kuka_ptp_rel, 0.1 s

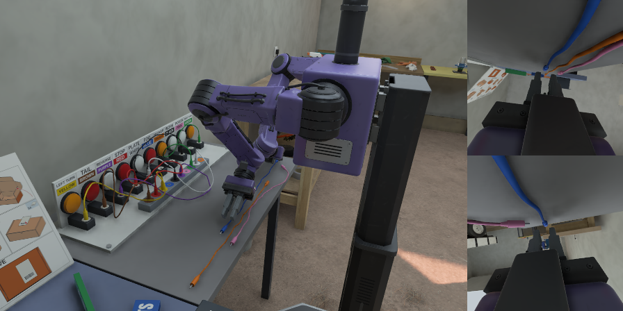R joints 91 38 34 121 -73 -127 51, 299 -362 37, -1 -84 -54, 100 -2 0, 18. L joints 90 -8 43 98 -40 -123 55, 308 137 37, 1 84 -55, -100 1 0, 18. Torso joints 804. Base. Camera -29 1000 634, 33 -86 -40, -93 -37 4

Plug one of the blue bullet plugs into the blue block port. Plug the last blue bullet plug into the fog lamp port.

R: PTP_REL {A1 -0.97, A2 0.77, A3 0.08, A4 -0.89, A5 -1.66, A6 0.58, A7 -1.00}
L: PTP_REL {A1 -0.86, A2 0.70, A3 -0.52, A4 -0.24, A5 -1.40, A6 0.42, A7 -0.34}
SET_torso({t1 1.1})
